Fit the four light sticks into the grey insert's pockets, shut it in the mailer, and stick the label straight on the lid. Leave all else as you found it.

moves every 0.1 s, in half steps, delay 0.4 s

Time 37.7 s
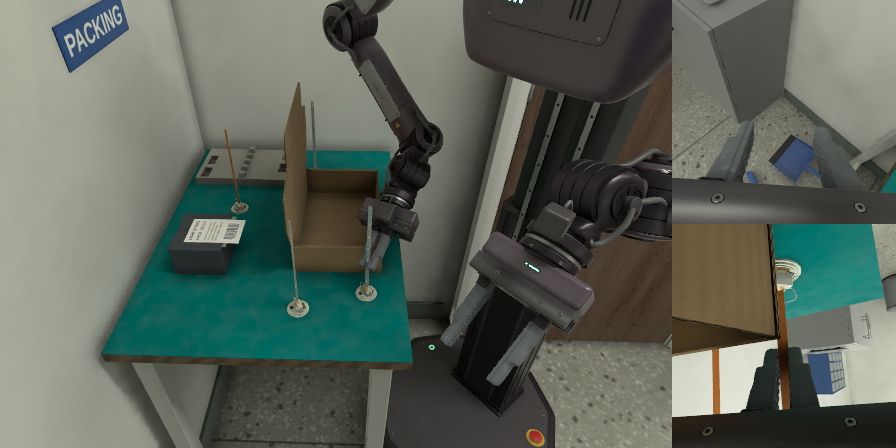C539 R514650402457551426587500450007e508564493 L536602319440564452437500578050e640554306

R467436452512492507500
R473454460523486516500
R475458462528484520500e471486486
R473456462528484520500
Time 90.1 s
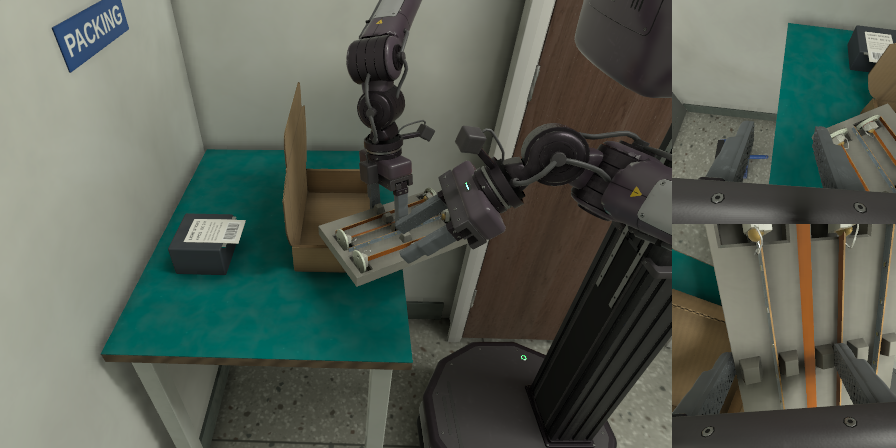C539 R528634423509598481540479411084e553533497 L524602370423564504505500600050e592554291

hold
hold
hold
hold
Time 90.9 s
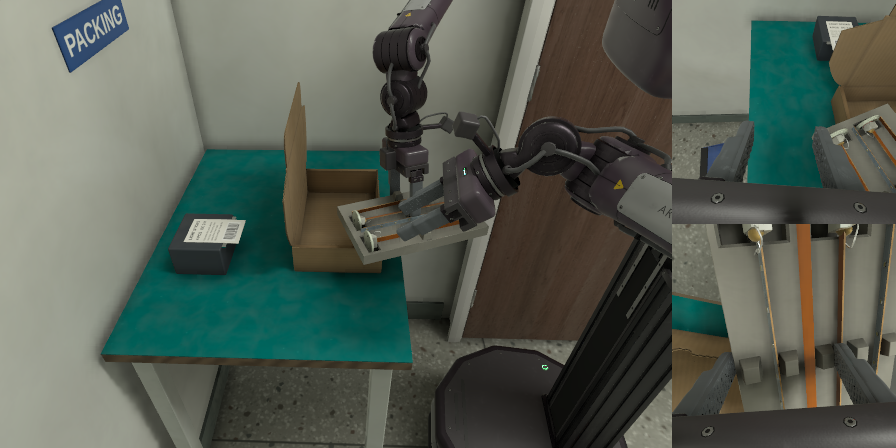C539 R535635430507598480530479407084e565533501 L524602378424564512516500599050e586554292

R494508480498528504500
R493510474498536504500
R492508477498538504500
R493506485498538504500
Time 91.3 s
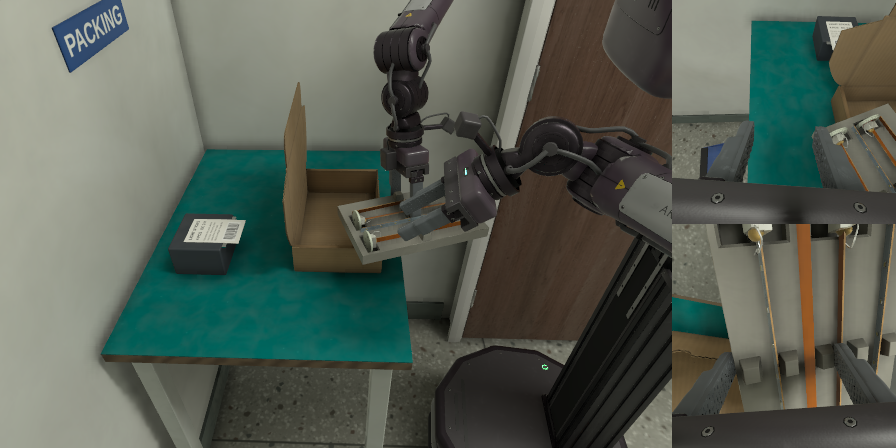C539 R535635429505598480525479406084e565534500 L525602378424564512516500599050e586554292

R492504498496538505500 L504498502
R493504507497536502500e511508510
R493500512497536502500e509504511
R494498513497538502500
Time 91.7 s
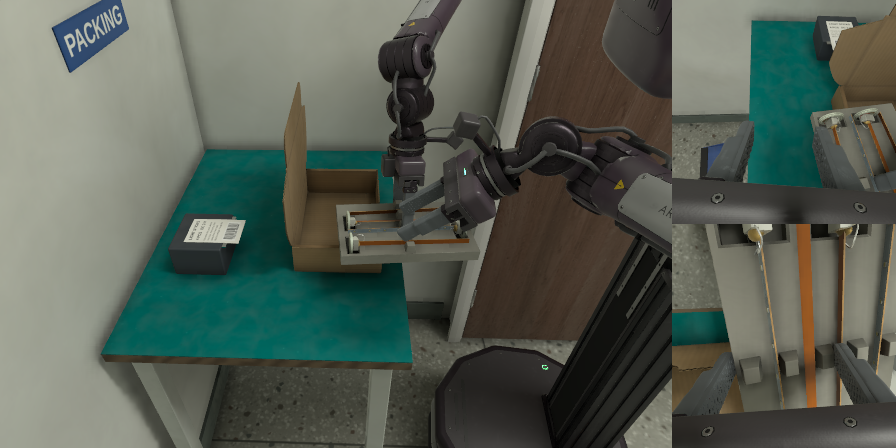C539 R533637424497598479500479402084e567539500 L525602378424564512516500599050e586554292

R497498514498538501500
R495498515498538501500e518520510
R496500517498538501500e528534510
R497500521498538501500e536540512
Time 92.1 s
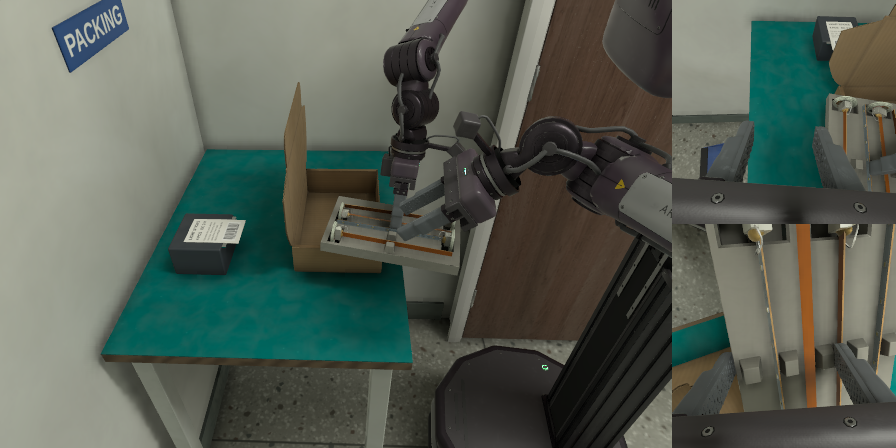C539 R531638425489597479472476407084e570541502 L525602378424564512516500599050e586554292

R495498522497536502500e540540510
R495496525497536502500e542544506
R495496525498538501500e551558498
R495498525498538501500e562572486
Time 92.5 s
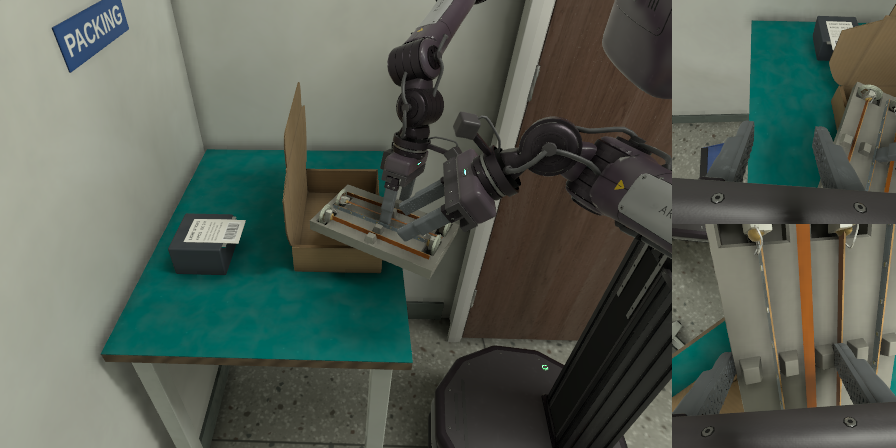C539 R529638429482597482446475420084e576548505 L525602378424564512516500599050e586554292

R496500524498538501500e567572475
R494498523498538501500e565566468
R492498522497538502500e559558462
R494498523498538501500e552550462
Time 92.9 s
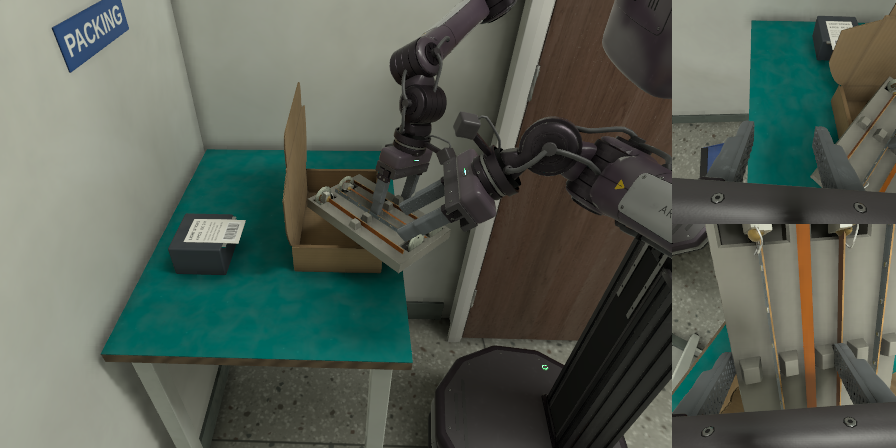C539 R527638434477596486425473439084e588560505 L525602378424564512516500599050e586554292

R491498527498538501500e544540462
R487500532498538501500e539532465
R475506550498538501500e529526467
R463510564498536501500e520520468
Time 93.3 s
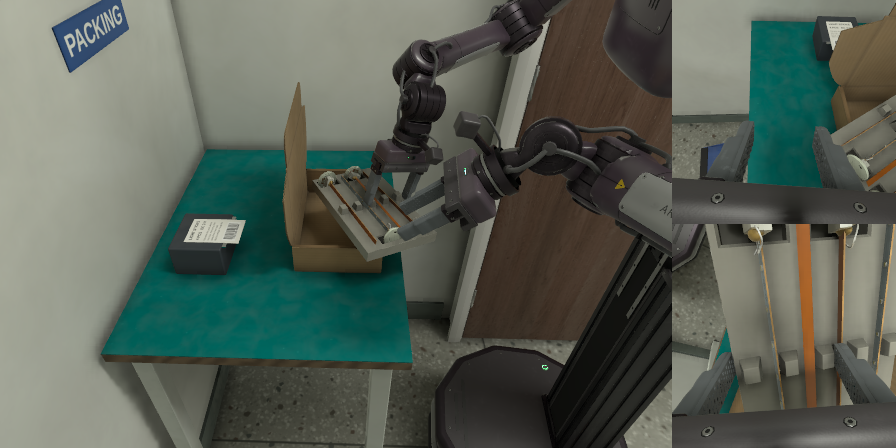C539 R526638439474596492411473464084e601573498 L525602378424564512516500599050e586554292

R466508555498528501500e511514474
R477506534498518501500e502508482
R488500515e499502491
R498498504
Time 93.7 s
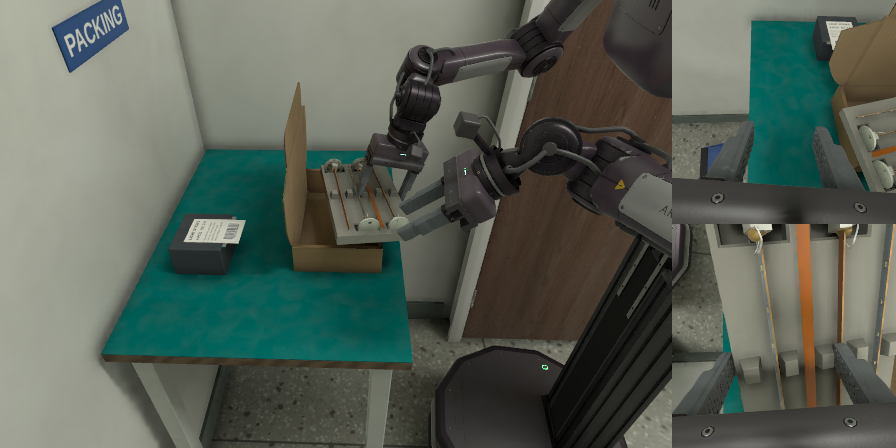C539 R521639449473596499404473492084e609580490 L525602378424564512516500599050e586554292

hold
hold
R502496499500502500500
hold
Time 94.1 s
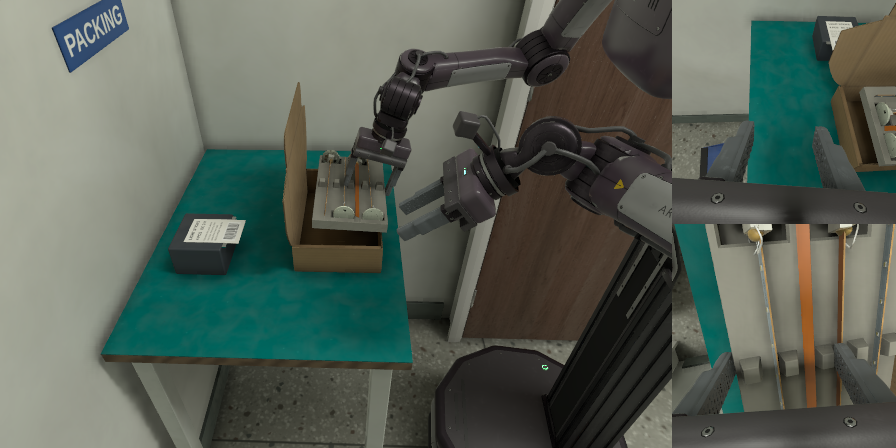C539 R517641455473596501404473503084e610581488 L525602378424564512516500599050e586554292

R497502502501500497500
R489510502501500490500e474506464
R479520501500500481500e457508437
R471532500500500474500e437498431
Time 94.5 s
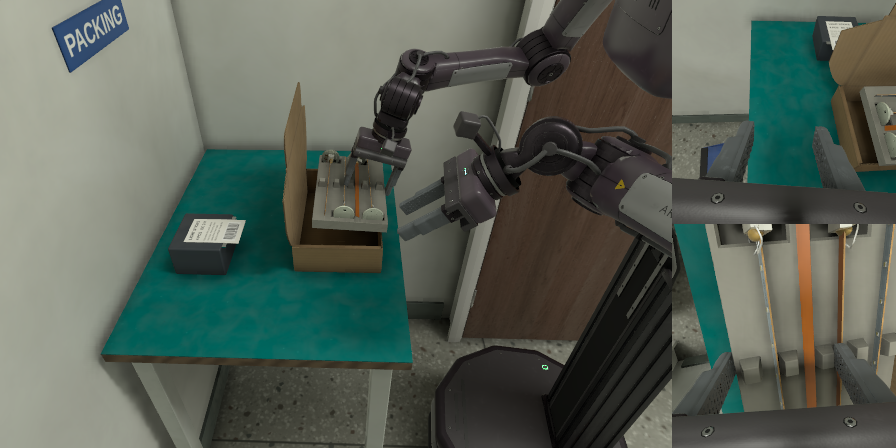C539 R517641455473596501404473504084e609581487 L525602378424564512516500599050e586554292

R472542497499500477500e435486451
R479544497499500487500e449482480
R488542503500500496500e468486502
R494540506501500502500
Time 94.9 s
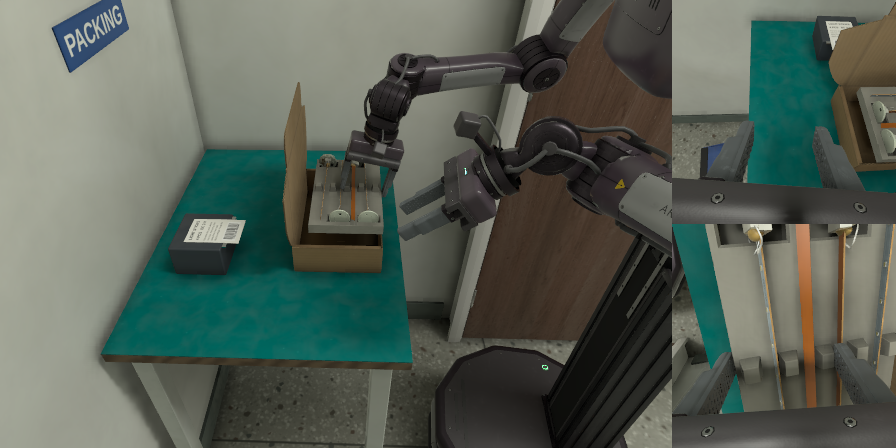C539 R512646456487599501401487504084e601582476 L525602378424564512516500599050e586554292

R500536504501500509500
R503530501500500512500
R503524501500500512500
R500516500500500512500
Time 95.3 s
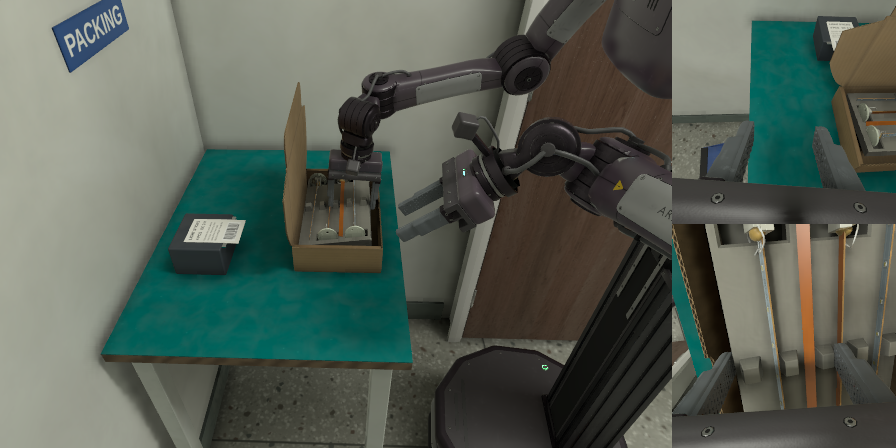C539 R509655455494600500400494504084e593579475 L525602378424564512516500599050e586554292

R503510501499500510500
R503506501500500507500
R503504501499500503510
R501500502500500500505
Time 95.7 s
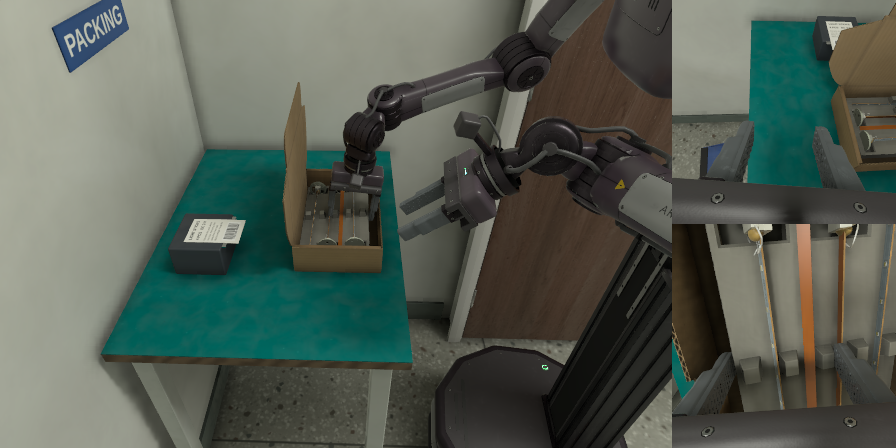C539 R508661455486599501401486504084e596579478 L525602378424564512516500599050e586554292

hold
hold
hold
hold
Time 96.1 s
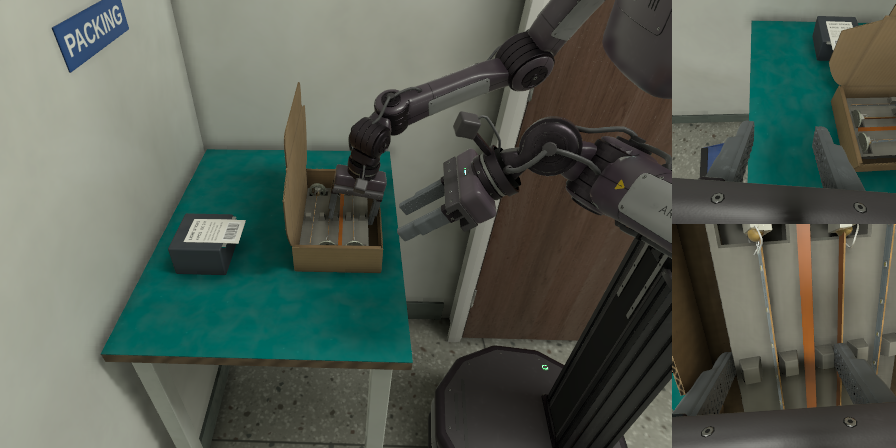C539 R508663455482598501402482504084e597580479 L525602378424564512516500599050e586554292

hold
hold
hold
hold
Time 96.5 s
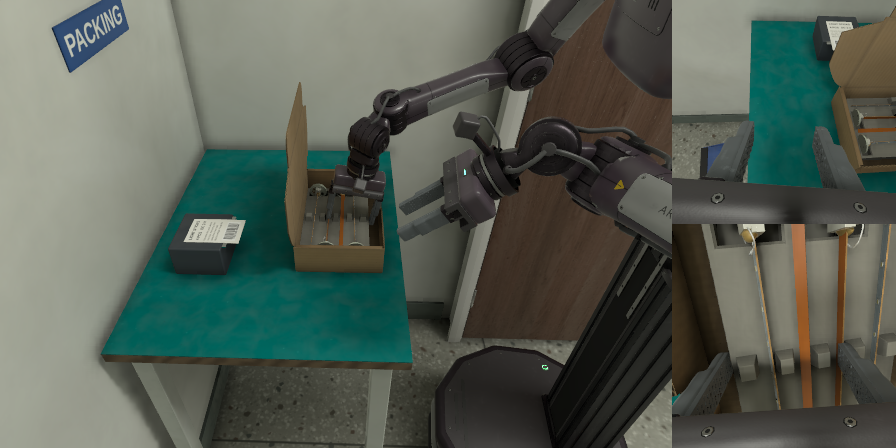C539 R508663455483599501402483503089e597580479 L525602378424564512516500599050e586554292

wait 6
R503476501 L492504510499512503497
R507448500 L483510518499524503494
R512422500 L481516522499532503500
R513404499 L477518524499536503491
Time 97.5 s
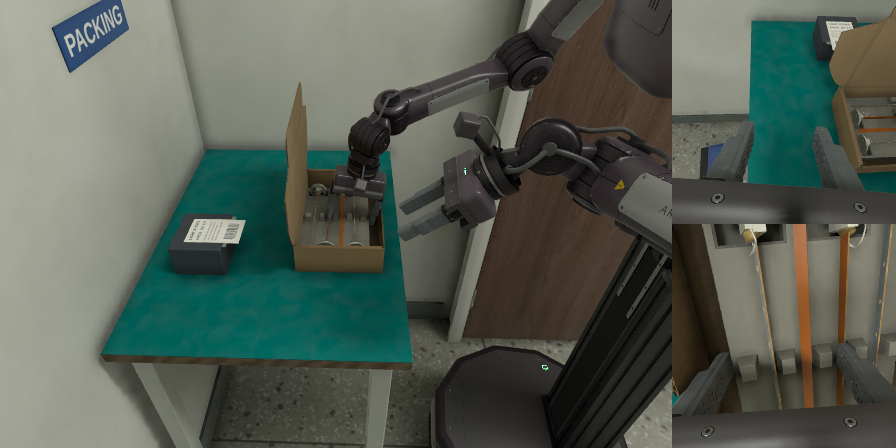C539 R508663455483598501402483503089e597580479 L525602378424564512516500599050e586554292

R502400503501496502500 L471520528499538503500
R492412505504490502492 L465520530498540501500
R487434506508478502500 L452518533497540502500
R486452504511468502486 L442516535498540501500
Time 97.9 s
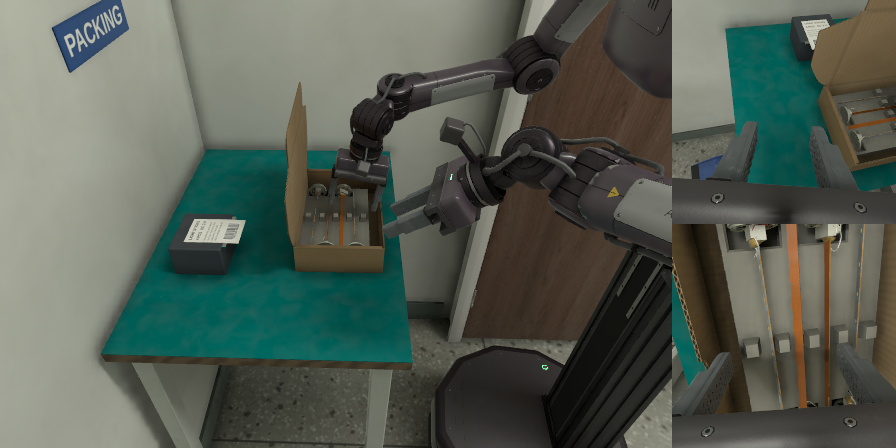C539 R510647455482598501402482503089e602582477 L519605382427562528537501593041e586544286

R486460504512466504500 L432514539499540498500
R485460507513466506491 L423512540497538499500
R485456507513464506500 L422508541497538499500e438520547
R484456505512464504494 L425508539497538499500e434514552
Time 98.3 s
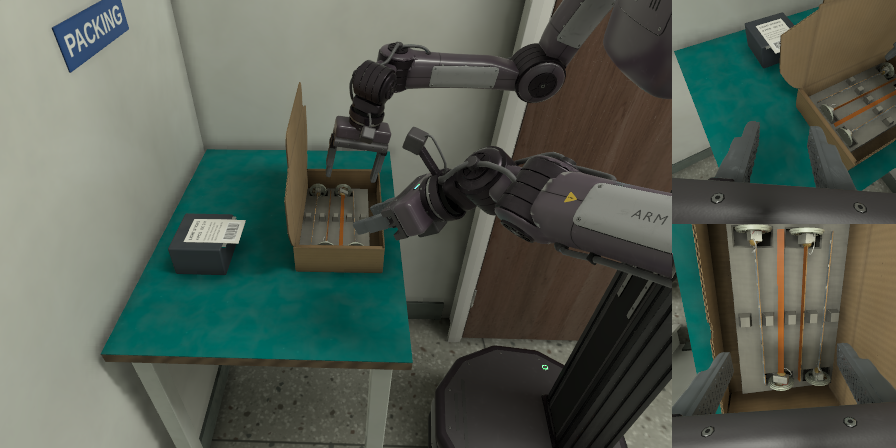C539 R507632456480598503403480487078e600582471 L508610389437562548563503578041e581544288

R480454506510466505500 L436506530497538499500e435508554
R480454506510466505494 L449504524496538500500
R480454506513464506500e480492491 L462498515493538500500
R480454510513464506494e486494493 L476498511492538498500
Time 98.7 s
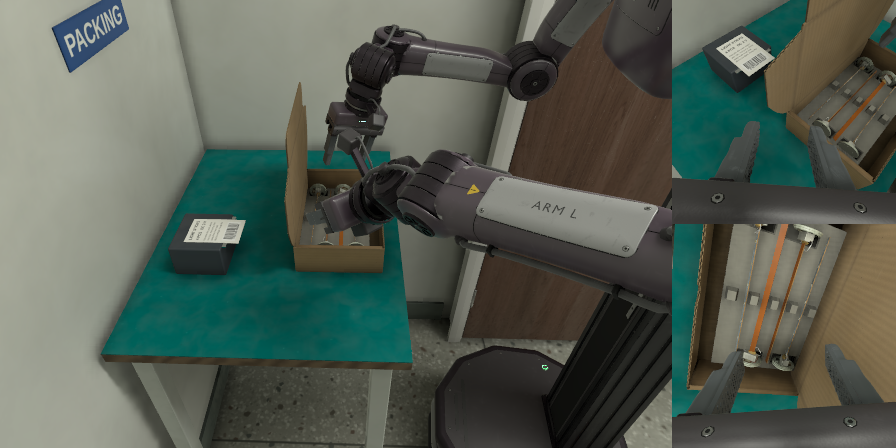C539 R503622457474596507411479459063e596581470 L491612398454563563583504556041e568548297

R483456514512466504500e487494494 L483496506493538500500
R482458516513466506494e484490498 L491496504493538500500
R482460521513464506500e483492504 L494498502492536498500
R485462524513464506495e488492503 L496500505492534498500
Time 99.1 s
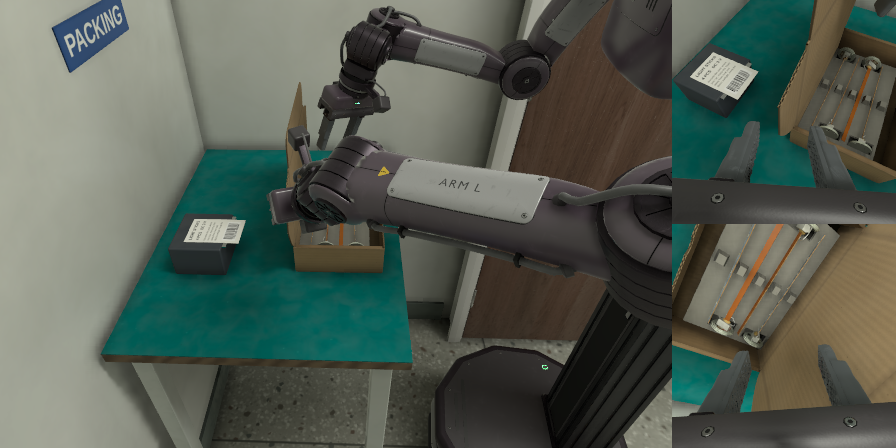C539 R497611459468594508429481432051e593580468 L480613402477566571597506525041e556546307

R486464526512466504500e489494505 L497508514496524500500
R488466529513464506500e486492504 L497516521498510501500
R489468531513464506500e485492507 L501514516
R490470533514466503500e487492506
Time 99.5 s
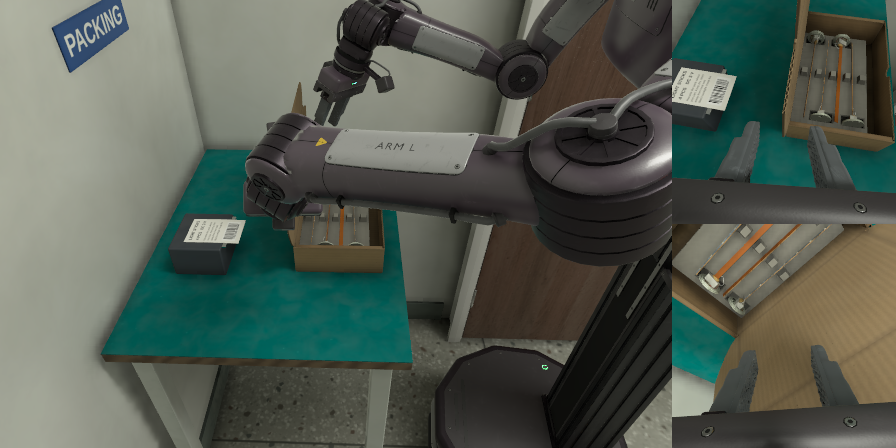C539 R493604463463592508448486416040e591579466 L478613402496570571600505501041e546540318

R492472536516466502500e488492508
R493474538517466504500e488492508
R496476541515466505500e485492510
R495478544514464503500e485490510
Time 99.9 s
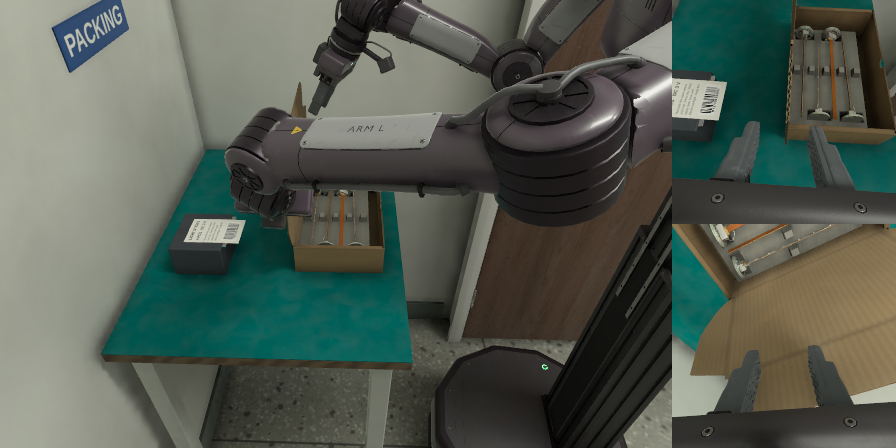C539 R490597470458591506472494404040e589577466 L478616405499570571600506496041e543540324

R495480548516464502500e488490510
R496480550516466502500e488490510
R499482553517466504500e486490511
R500484552515466505500e485490514
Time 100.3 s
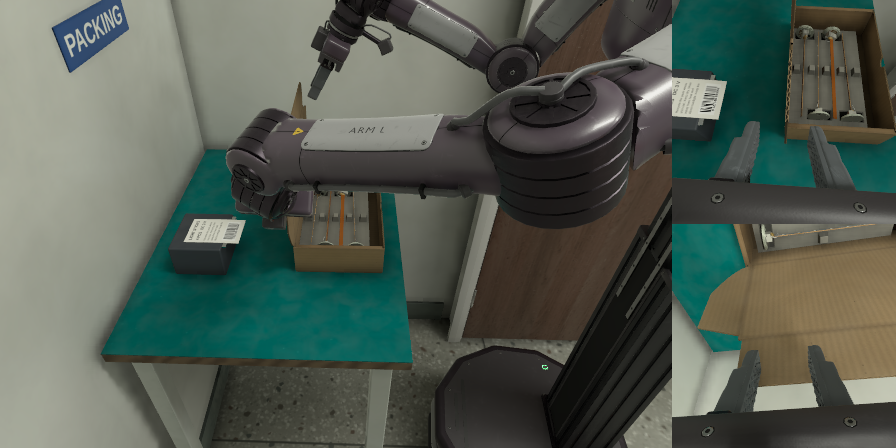C539 R488593478455589505499505400040e586576465 L478616405498570571600506497041e543540324

R499486550514466503500e482486516
R499486546516464502500e482486516
R499488543517464504500e485488517
R499490539517466504500e488490518
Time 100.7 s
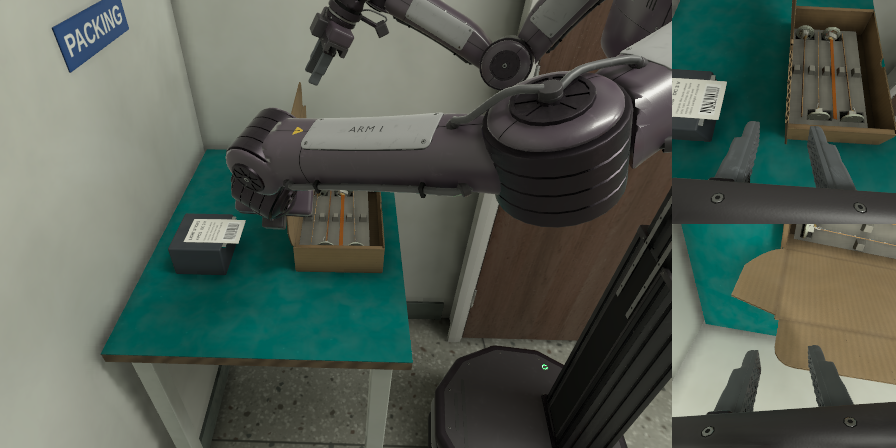C539 R487589490452588502525517405040e584575466 L478616405498570571600506497041e543541324

R499492536517466504500e489490519
R500494533516466502500e488488522
R500496529514466503500e490488521
R498498527515466505500e492490522
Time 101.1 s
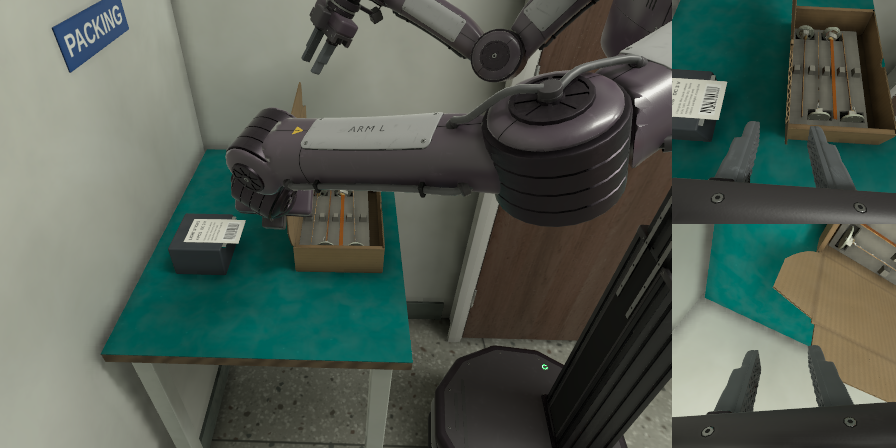C539 R486587500450586499549528418040e580572467 L478616405498570571600506497041e543541324

R497504525517466504500e496492534
R495510522518466502500e502494539
R495518510517466501500e508500535
R496524498517468501500
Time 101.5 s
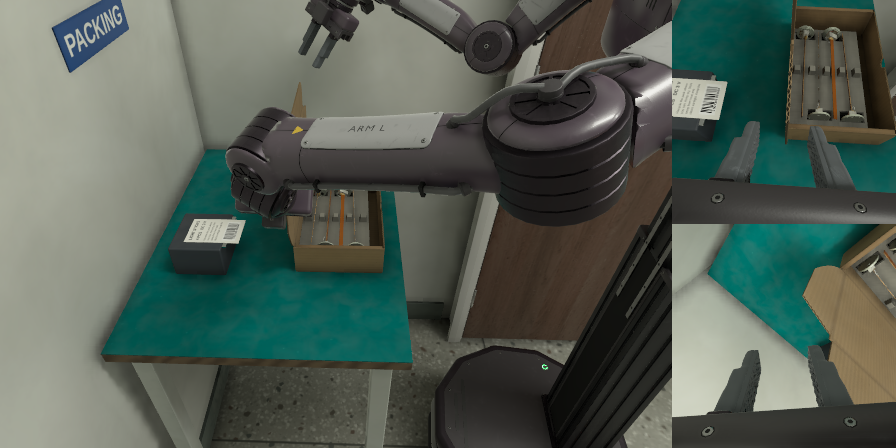C539 R485587506448586495568538437040e577569469 L478616405498570571600506497041e543540324

R496528486518468502500
R495530477518466502500
R495530477516466502500
R495528482514468500500
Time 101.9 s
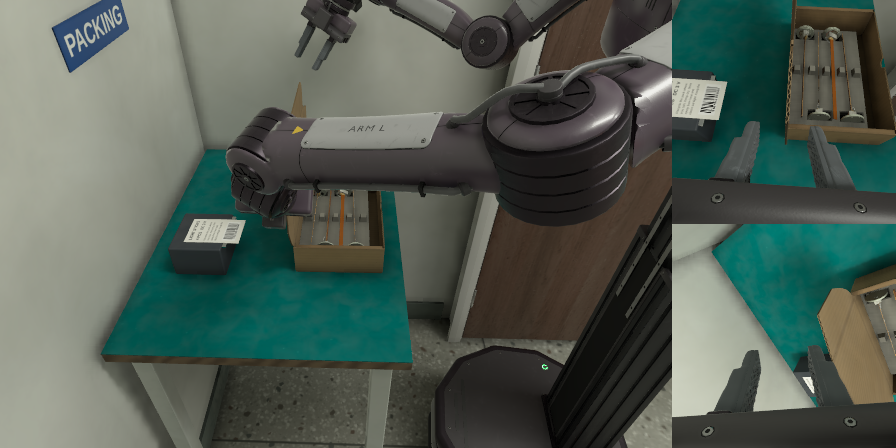C539 R483591509449586493581545462040e579569476 L478616405498570571600506497041e544540324

R495536482511476491500
R497542481504486481500
R500532486502494482500
R503516493501500487500
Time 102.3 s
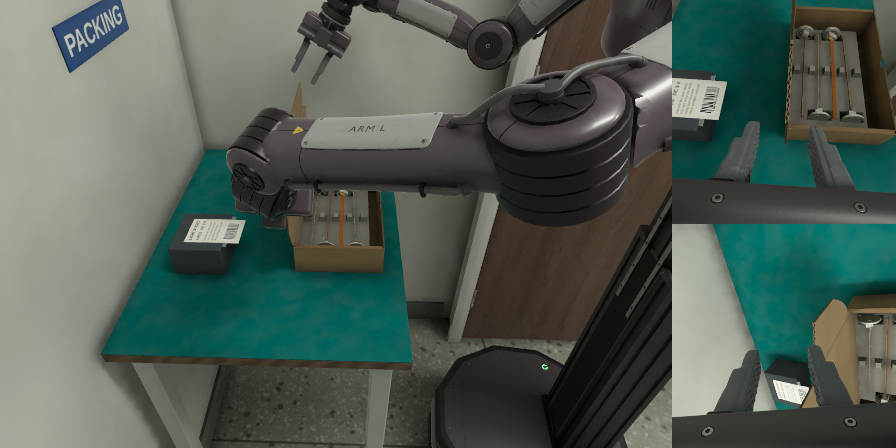C539 R481599505451586492587549490040e582570482 L478616405498570571600506497041e544540324

R505504497
R506498498499500498500
hold
hold
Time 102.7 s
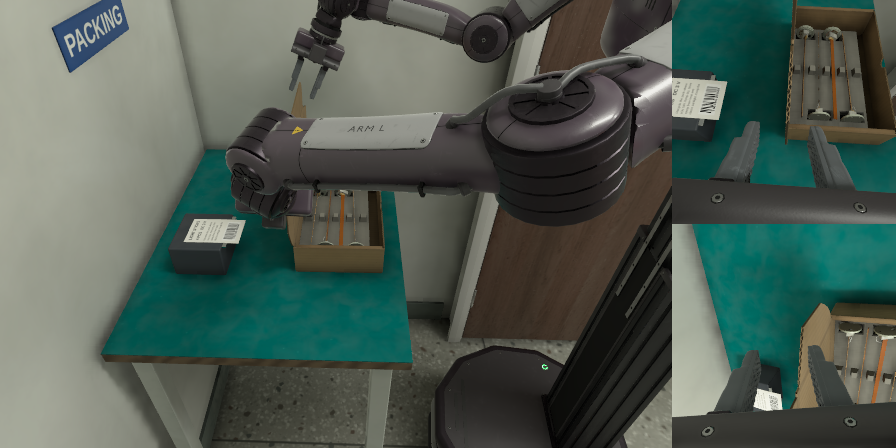C539 R480606502462592491593537497040e579567484 L477616405498570571600506497041e543540324

hold
hold
L503498498
R502496496 L503498498
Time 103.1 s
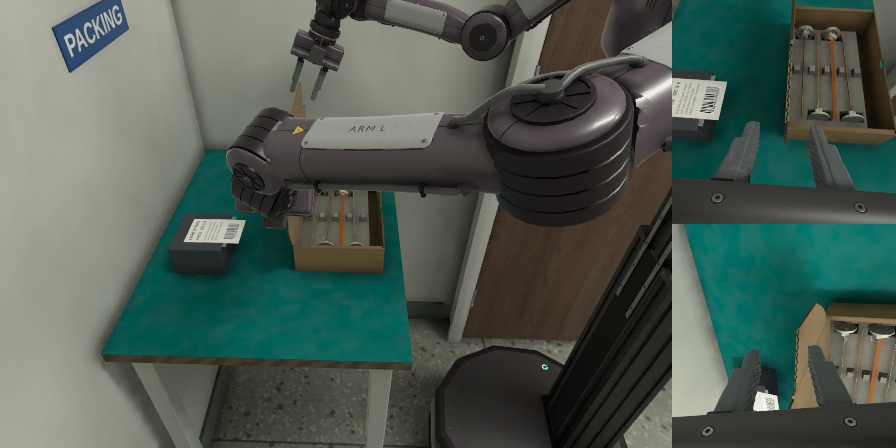C539 R481606502463593491593537497040e579566484 L478616405498570571600506497041e544540324

hold
hold
L502498499
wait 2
R499494498501500502500e497490514 L504498500
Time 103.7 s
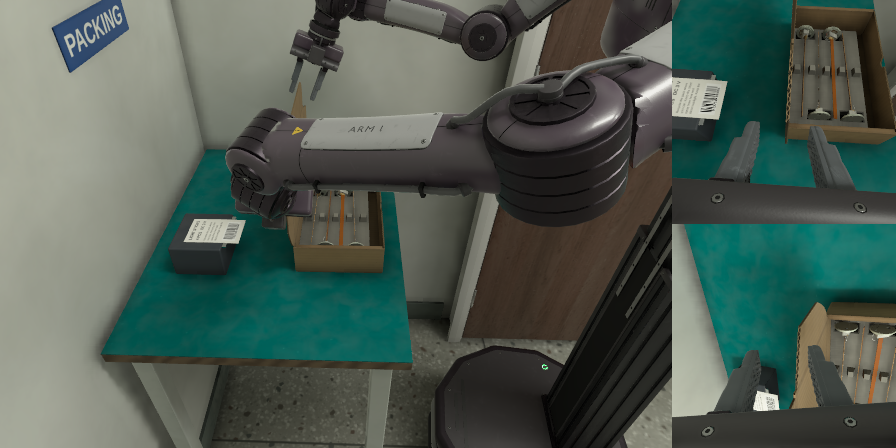C539 R480606502463593491593537497040e579566484 L478616405498570571600506497041e544540324

R494490499502500503500e496482531
R496492498e495476544
R504500500499500498500e496474545
R511506502e498476537
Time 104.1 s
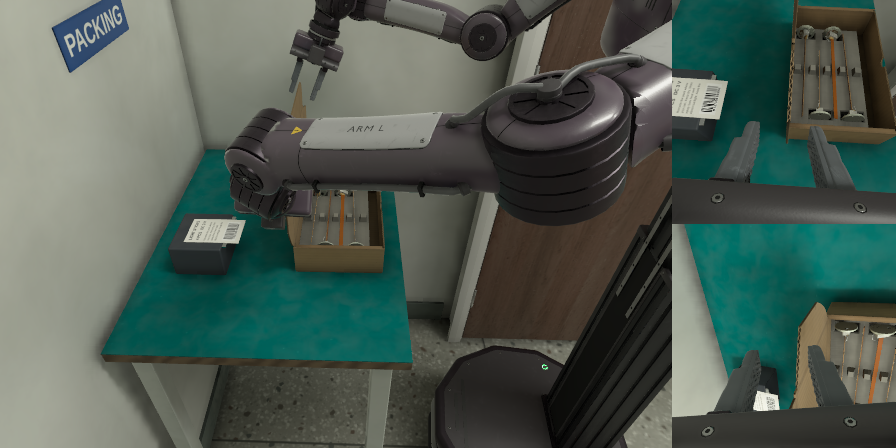C539 R480606502463592491593537497040e579566485 L477616405498570571600506497041e543540324

R511502502499500498500e498482523
hold
hold
R502498496
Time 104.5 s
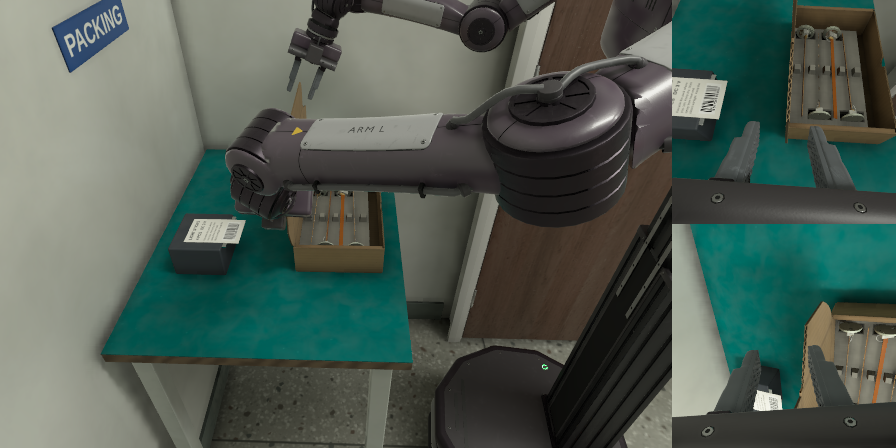C539 R479606502463592492593537497040e579562493 L477616405498570571600506497041e543540324

hold
R503504498500500496497 L504502502500500500496
R508516497499500487500 L508510512
R507526496498500475500 L509518521500500500493
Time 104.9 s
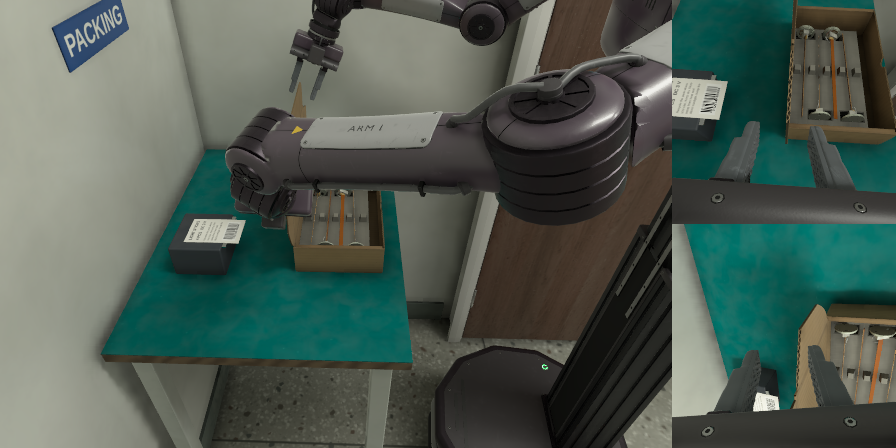C539 R480606502463593491593537497040e579561494 L477616405498570571600506497041e543540324

R507536496498500468493 L507526529
R507536496500500467500 L504526528500500500493
R508530495500500471492 L505520523
R509518496500500481500 L506512513500500500495
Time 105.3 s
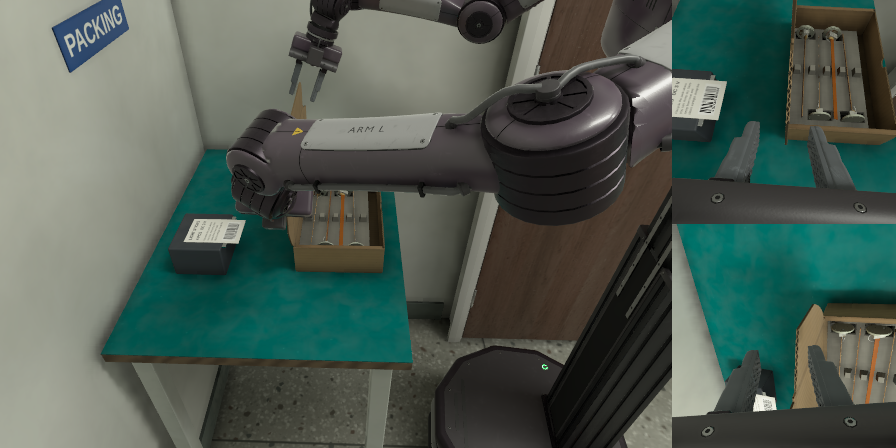C539 R481609502470595491595530497037e574556494 L478618407499570571600506497035e543542326

L505504504
R509498496 L506498501
hold
R506498498500502500493 L503498498500500500493
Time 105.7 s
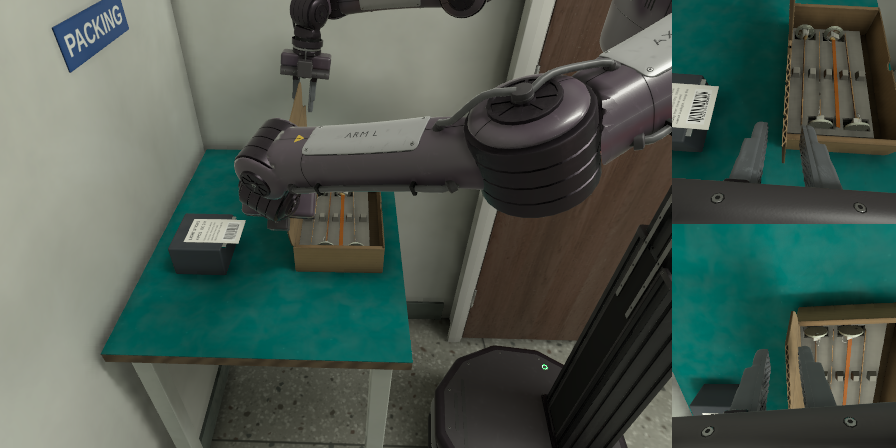C539 R481617501493599489600507497022e564543491 L478623413499571571600505496022e543544331

hold
R505496497500500500494 L503498501500500500494
L504498500
R507496496500500500497 L504496500500500500497
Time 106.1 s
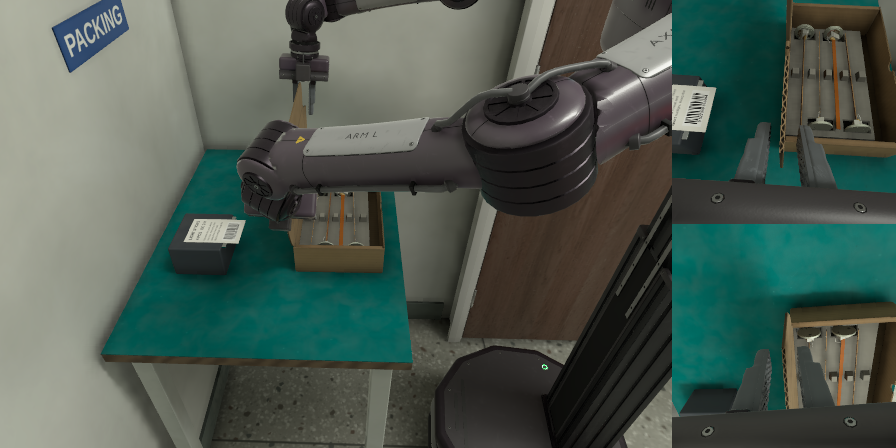C539 R481617501494599490600505496016e564543491 L479623413499570571600505496016e542544331

hold
R505498497501500502497 L503498498501500502497
hold
R506498498500500500500
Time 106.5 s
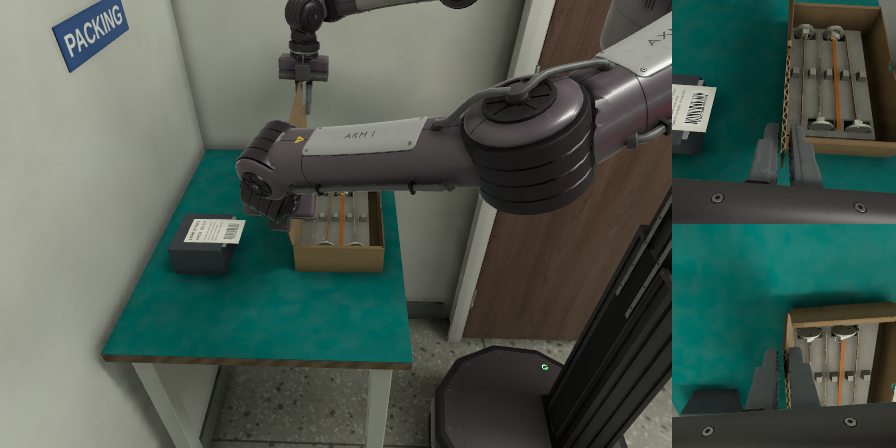C539 R481617501495599490600505496003e564542491 L478624413499571571600505496004e542544331

hold
hold
R515498497499512506500 L512500500500488504500
R524500496498526508500 L520502501503476508500
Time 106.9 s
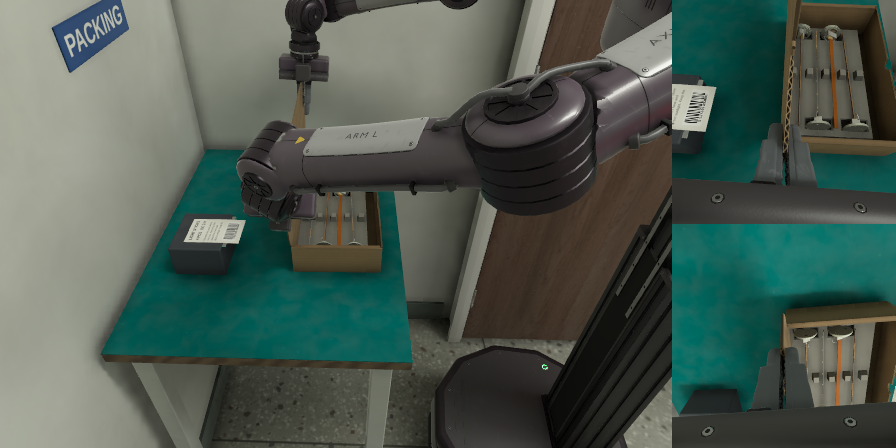C539 R481617501495599490600505496002e563542491 L479624413499571571600505496003e542544331

R532500494498532511500 L529502500504468509500
R532502491497536509500 L529504500507466510500
R530502490495538508500 L527504502508464509500
R528502492495538508500 L524502504507464507500
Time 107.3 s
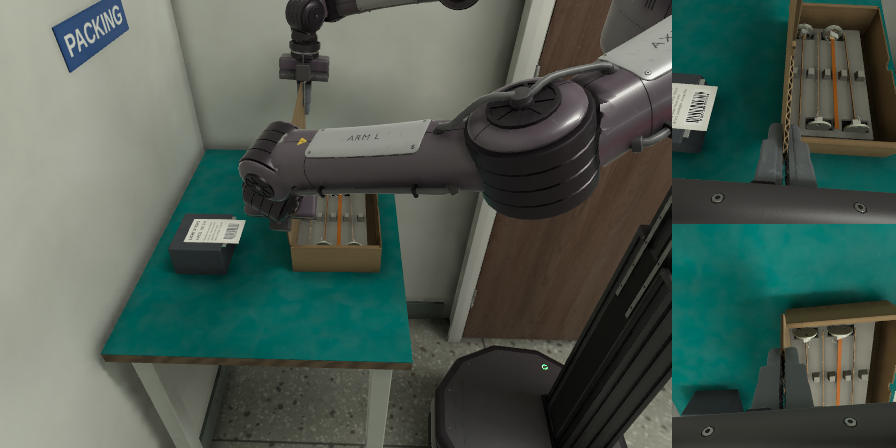C539 R482617501492599490599507490002e567548492 L479624413493570571600507503003e547547324

R525502491493538507500 L522502505507464507500
R522502490493538507500 L522502505509464506500
R521502489493536507500e533538477 L523502506509464506500e530526495
R522504490492536505500 L522504508509464506500e527528504
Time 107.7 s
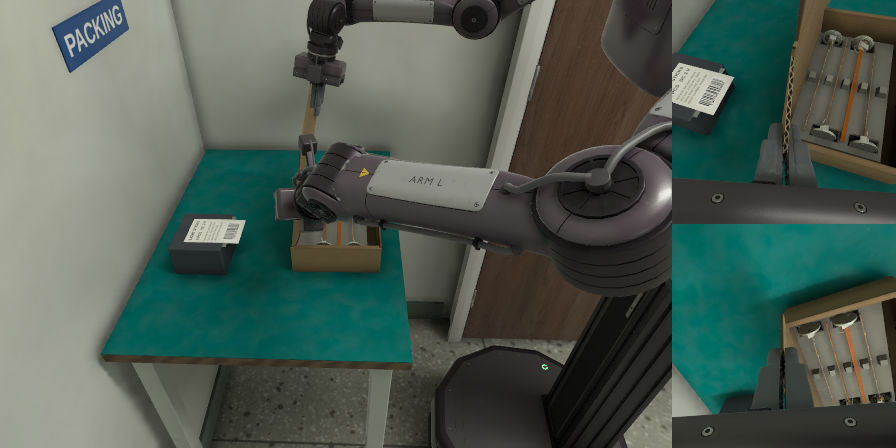C539 R488618500482598491592514464002e578562492 L485624413469567567594514530002e558554314

R521504489492538505500 L521506510510464505500e525532513
R520504487492538505500 L519504511512464507500
R518504488492536505500 L519504511510464505500
R517504486492536505500 L518504512510464505500
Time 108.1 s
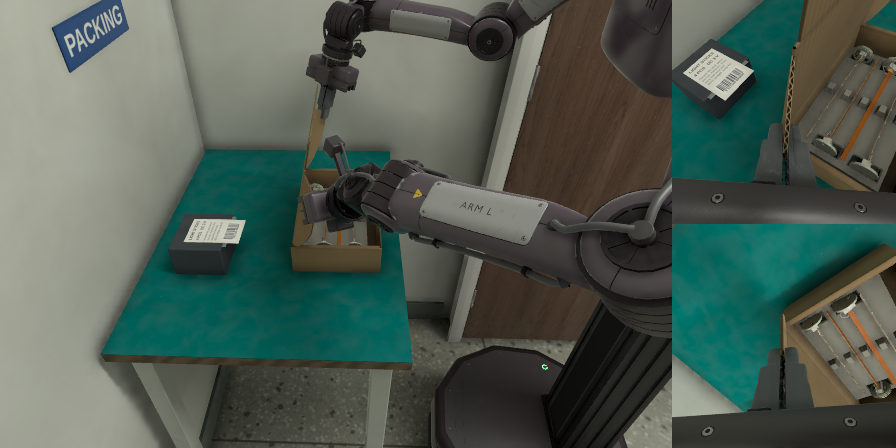C539 R493619499474596492577516439002e586571487 L489625414447561559581517556002e566560311

R517504486492536505500 L518506512512466507500
R516504485489536505500 L516506514512466507500
R515504486489536505500 L516504514510466505500
R512504485489536505500 L516504514510466505500
